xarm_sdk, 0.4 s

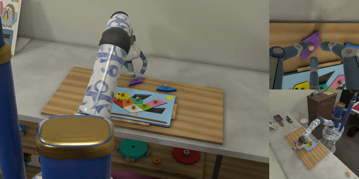R 649 -204 859, 9 -31 -95, -71 -69 16, 31, tips 0 -23 147, 20 12 147, -21 12 147. Base. Camera -717 -37 1643, 84 -10 -53, -8 -99 6
arm.set_servo_cartesian([648.9, -203.6, 858.5, 170.1, -16.4, -42.9])
arm.set_gripper_position(186)
arm.move_thumb(0.0, -23.3, 146.6)
arm.move_index(20.3, 12.1, 146.7)
arm.move_middle(-20.7, 11.7, 146.6)
base.move(0.0, 0.0, 0.0)

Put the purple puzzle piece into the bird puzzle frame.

arm.set_servo_cartesian([649.2, -203.4, 837.8, 170.6, -16.4, -43.0])
arm.set_gripper_position(97)
arm.move_thumb(0.0, -15.8, 146.8)
arm.move_index(13.6, 7.7, 147.1)
arm.move_middle(-13.8, 8.0, 146.9)
base.move(0.0, -0.2, 0.0)
